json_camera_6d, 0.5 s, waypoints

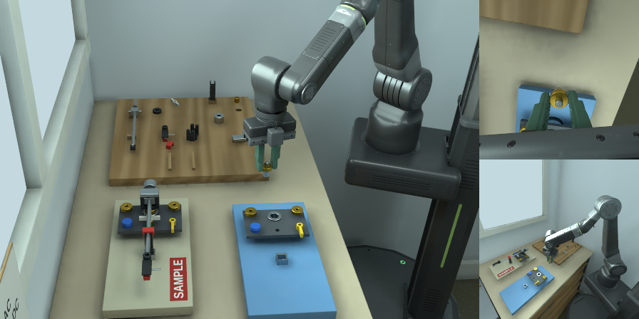R 63 11 1387, -3 83 56, 93 -17 31, 25. Base. Camera 888, 4 -83 -55
{"arm": {"position": [0.063, 0.011, 1.387], "rotation": [-0.354, -0.532, 0.769, 0.935, -0.172, 0.311], "gripper": 0.025}, "base": [0.000, 0.000, 0.000]}

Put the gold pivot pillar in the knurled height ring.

{"arm": {"position": [0.079, 0.072, 1.294], "rotation": [-0.354, -0.527, 0.773, 0.935, -0.171, 0.311], "gripper": 0.001}, "base": [0.000, 0.000, 0.000]}
